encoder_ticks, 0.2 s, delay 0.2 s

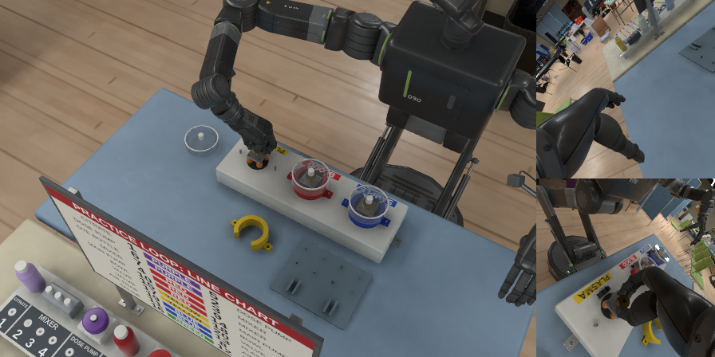R joints 118 76 -109 101 131 -86 -88, 393 -340 119, 0 0 -100, -35 94 0, 19, tips 16 28 124, 24 62 125, 6 64 125, -10 43 56, -22 42 51. L joints 90 83 -63 130 73 -78 47, 439 327 180, 0 0 -100, -100 0 0, 96, tips 15 12 123, 21 -106 124, 4 -106 125, -13 -107 122, -28 -104 102. Torso joints 168. Base. Camera 1130 148 1200, -50 -31 -81, -53 85 0
3395,2913,811,3194,3537,1069,1041,19,16,28,124,24,62,125,6,64,125,-10,43,56,-22,42,51,3072,2990,1336,3525,2876,1157,2588,96,15,12,123,21,-106,124,4,-106,125,-13,-107,122,-28,-104,102,168,0,0,2048

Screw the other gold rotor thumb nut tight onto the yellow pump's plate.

3385,2913,810,3194,3533,1077,1035,5,18,40,121,23,55,123,6,59,123,-10,43,56,-21,41,51,3072,2990,1337,3525,2876,1156,2588,96,15,12,123,21,-106,124,4,-106,125,-13,-107,122,-28,-104,102,168,0,0,2048
